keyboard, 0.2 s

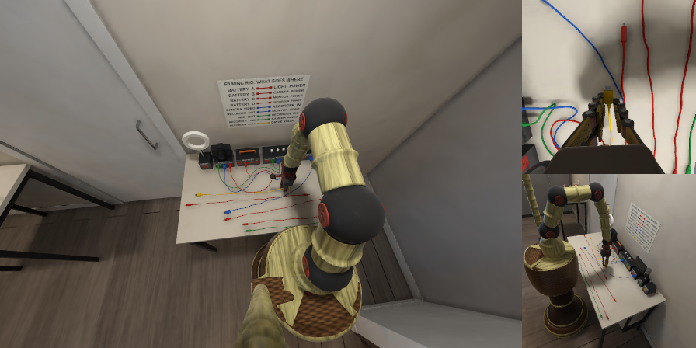R 149 992 445, 2 100 1, 10 1 -100, 17. Base. Head -6 61. Camera 1051, 0 88 48, 100 0 0

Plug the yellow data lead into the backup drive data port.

> d50 r9 w8 q8 x17
